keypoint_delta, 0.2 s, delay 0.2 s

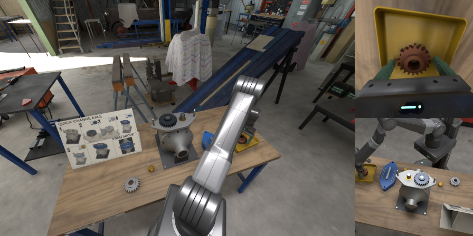R 459 759 636, 0 100 0, -59 0 81, 99. Camera 793, 0 67 74, 100 0 0

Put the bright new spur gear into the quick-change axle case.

R445420476504499496498499504
